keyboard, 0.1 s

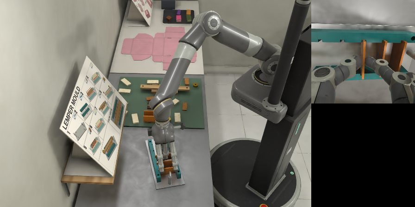R 16 1203 973, 3 99 -10, 18 -11 -98, 2, tips 0 -13 176, 30 109 169, 0 12 178, -30 100 173. Base. Camera 1269, -1 68 74, 100 2 0

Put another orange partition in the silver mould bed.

> r3 z5 thumb 0 -2 0 middle 0 1 0
